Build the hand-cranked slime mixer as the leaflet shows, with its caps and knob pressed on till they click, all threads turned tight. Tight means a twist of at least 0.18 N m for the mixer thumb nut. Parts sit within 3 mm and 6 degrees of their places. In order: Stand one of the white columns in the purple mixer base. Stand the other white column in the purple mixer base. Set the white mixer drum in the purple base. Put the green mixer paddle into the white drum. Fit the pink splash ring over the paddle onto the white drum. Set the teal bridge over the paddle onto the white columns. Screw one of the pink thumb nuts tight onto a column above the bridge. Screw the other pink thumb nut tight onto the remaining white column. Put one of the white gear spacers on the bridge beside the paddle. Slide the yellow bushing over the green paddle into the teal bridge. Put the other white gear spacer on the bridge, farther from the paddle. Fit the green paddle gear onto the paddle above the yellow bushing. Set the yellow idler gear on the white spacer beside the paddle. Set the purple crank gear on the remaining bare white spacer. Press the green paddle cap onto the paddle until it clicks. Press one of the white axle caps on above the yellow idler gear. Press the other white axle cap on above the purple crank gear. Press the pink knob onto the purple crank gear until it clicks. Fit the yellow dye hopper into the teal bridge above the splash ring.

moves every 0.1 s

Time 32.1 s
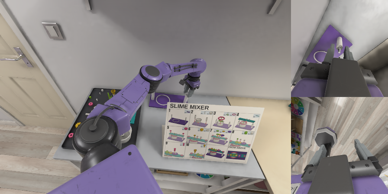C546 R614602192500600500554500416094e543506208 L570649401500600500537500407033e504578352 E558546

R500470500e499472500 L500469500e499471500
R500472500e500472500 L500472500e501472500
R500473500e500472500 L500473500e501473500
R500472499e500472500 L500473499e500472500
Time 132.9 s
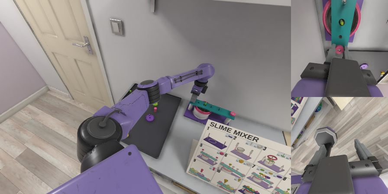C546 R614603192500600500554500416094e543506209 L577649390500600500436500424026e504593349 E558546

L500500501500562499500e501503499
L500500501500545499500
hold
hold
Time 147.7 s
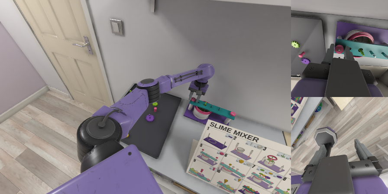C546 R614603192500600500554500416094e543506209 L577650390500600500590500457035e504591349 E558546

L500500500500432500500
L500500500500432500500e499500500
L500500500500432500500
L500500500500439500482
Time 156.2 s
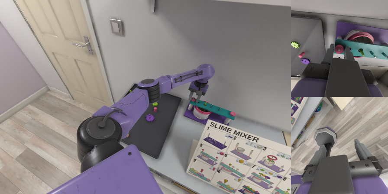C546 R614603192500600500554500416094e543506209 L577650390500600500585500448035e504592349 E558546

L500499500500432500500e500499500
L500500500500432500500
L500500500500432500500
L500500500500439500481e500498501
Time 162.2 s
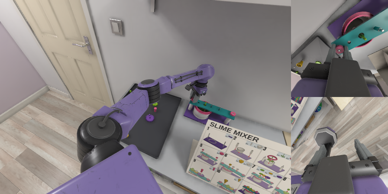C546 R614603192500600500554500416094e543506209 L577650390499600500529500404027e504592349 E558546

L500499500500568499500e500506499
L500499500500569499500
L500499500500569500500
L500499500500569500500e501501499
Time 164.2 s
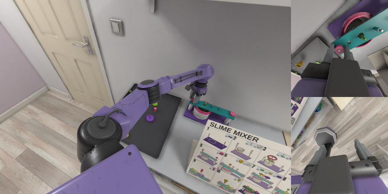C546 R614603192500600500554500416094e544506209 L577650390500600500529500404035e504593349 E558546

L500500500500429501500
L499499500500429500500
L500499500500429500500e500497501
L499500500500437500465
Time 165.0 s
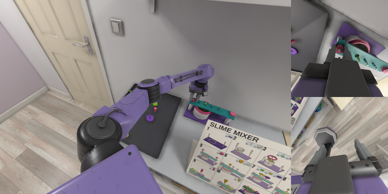C546 R614603192500600500554500416094e544506209 L577650390500600500596500472027e504592349 E558546

L500500500500562500500e500503499
L500500500500563500500
L500500500500562500500
L500500500500559500500e500503499
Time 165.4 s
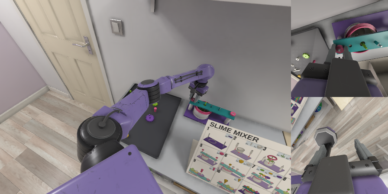C546 R614603192500600500554500416094e543506209 L577650390500600500555500417027e504592349 E558546

L500500500500543500500
L500500500500525500500
hold
hold
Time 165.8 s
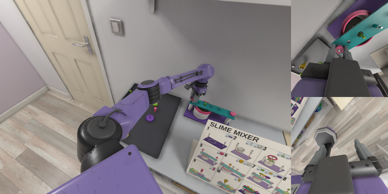C546 R614603192500600500554500416094e543506209 L577650390500600500521500402027e504593349 E558546

hold
L500500500500524500500
L500500500500543500500
L500500500500543500500
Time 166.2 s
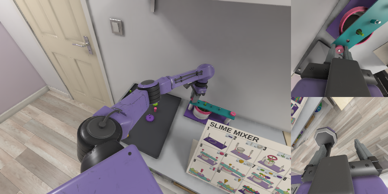C546 R614603192500600500554500416094e543506209 L577650390500600500510500401027e504593349 E558546

L500500500500526500512
hold
hold
hold
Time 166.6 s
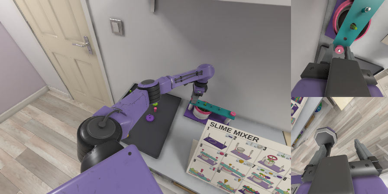C546 R614603192500600500554500416094e543506209 L577650390500600500480500402039e504592349 E558546

hold
hold
R500498500e501497500 L500498500e499501499
R500491500e501490500 L500491500e499495499
R500482500e500482500 L500482499e499485499
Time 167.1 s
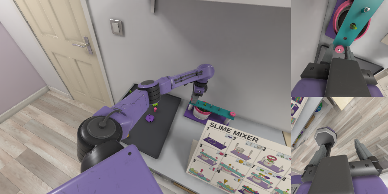C546 R614603192500600500554500416094e543507208 L577650390500600500480500402039e504594348 E558546

R500473500e498476500 L500473499e499476500
R500468499e497473500 L499468499e499472501
R500468499e498473500 L499468500e499472501
R500473500e500473500 L500473500e500473500
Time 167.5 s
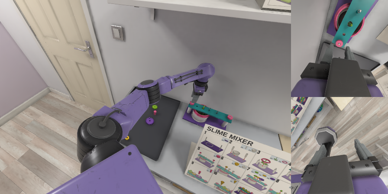C546 R614602192500600500554500416094e543506209 L577649390500600500479500402039e504593349 E558546

R500481500e503475500 L500482500e501477499
hold
L500497500
hold
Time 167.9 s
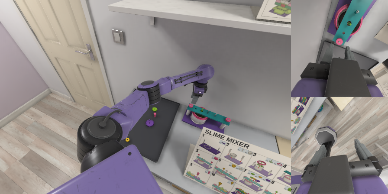C546 R614603192500600500554500416094e544506209 L577651390500600500480500402039e504593349 E558546

hold
hold
L492501497500497500497
L482504493500494500500
L466508487500489500500
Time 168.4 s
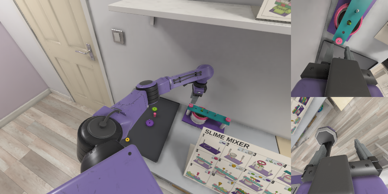C546 R614603192500600500554500416094e543506209 L575651389500600500482500402036e501594350 E558546

L453511482500485500500e437510517
L443514477500482500500e428507515
L437515474499480500500e426501511
L436515473499479500500e427493507
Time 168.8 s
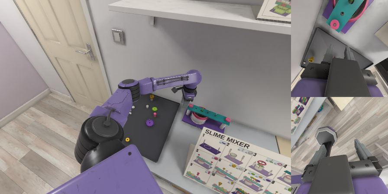C546 R614603192500600500554500416094e544506208 L559655382500600501500501400036e479596355 E558546

L435515473499479500500e430486503
L435516472499479500500e434480499
R500500500 L434516473499479500500e437474495
L434516473499478501500
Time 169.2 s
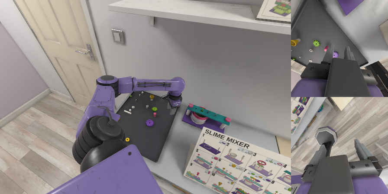C546 R614603192500600500554500416094e544506208 L538660373501600501524501403036e456591355 E558546

L435516473499478501500
L435515473499478501500
L435515473499479500500
L435515473499479500500
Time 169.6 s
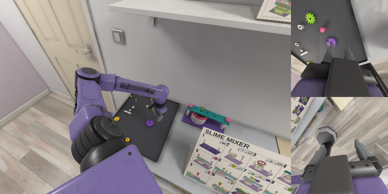C546 R614603192500600500554500416094e544506208 L516666365500600501547501412036e440578351 E558546

L435516473499479500500
L435516473499479500500
L435516473499479500500e478458479
L436515473499479500500e482460479
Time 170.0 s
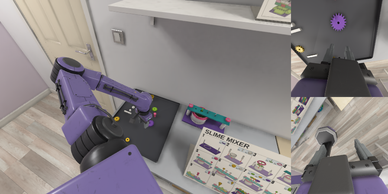C546 R614603192500600500554500416094e544506208 L495671356500600500567500426036e430564344 E558546

L436515474500479500500e487463480
L436515474500479500500e489469481
L436516474500479500500e490474482
L440518475499480500500e492483486
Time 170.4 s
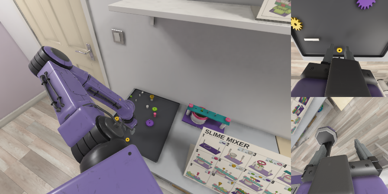C546 R614603192500600500554500416094e544506209 L474676347500600501583500444036e426553338 E558546

L447521478499483500500e494493491
L464523485500488500500e497505499
L481523492
L494517497500498501500
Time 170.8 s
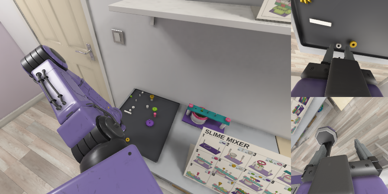C546 R614603192500600500554500416094e544506209 L460683341500600500591500458036e424552336 E558546

hold
hold
hold
hold
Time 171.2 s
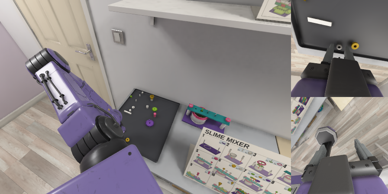C546 R614603192500600500554500416094e544506208 L459686341500600500591500458036e424555337 E558546

L500504500
L500509500
L500512501
L500512501
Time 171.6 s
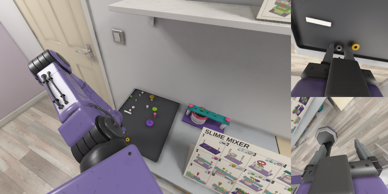C546 R614603192500600500554500416094e544506208 L460688341500600500591500458036e425557338 E558546

L500508500
hold
hold
L500500500500500500472
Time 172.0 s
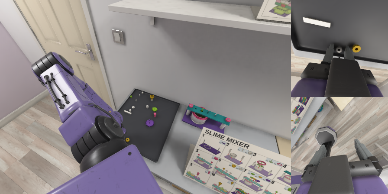C546 R614603192500600500554500416094e544506208 L460690341500600500591500458036e425559339 E558546

hold
hold
hold
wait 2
L501491501
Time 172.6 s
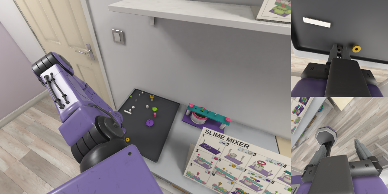C546 R614603192500600500554500416094e544506209 L460690341500600500591500458018e425559339 E558546

L504481503500501500500
L517471509500506500500
L532467515500512499500
L548472523500518500500e507497505
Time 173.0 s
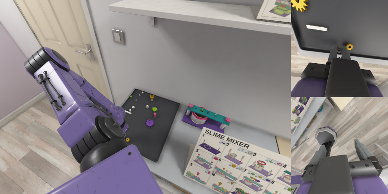C546 R614603192500600500554500416094e544506209 L466681344500600500587500451018e425554337 E558546

L557480529500522500500e511512513
L563488531500524500500e515526520
L565490533500525500500
L566490533500525499500
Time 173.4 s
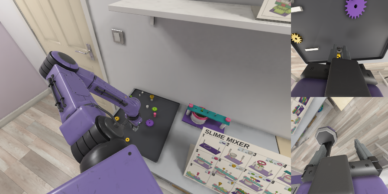C546 R614603192500600500554500416094e543506208 L486676354500600500571500430018e428559342 E558546

L565489533500525499500
L563489531500524500500
L559490529501522500500
L548492524501518500500
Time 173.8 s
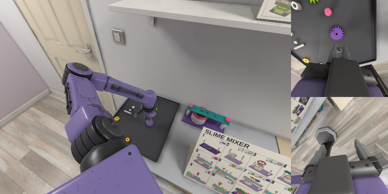C546 R614603192500600500554500416094e543506208 L506673365500600500549500413018e435573349 E558546

L535495518501513500500
L520497510
L509498504
L502499501500501499500
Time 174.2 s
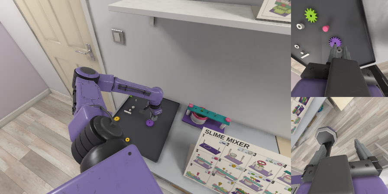C546 R614603192500600500554500416094e543506208 L513672369500600500542500409018e440579351 E558546

hold
hold
L500500499500500500500
B500500495
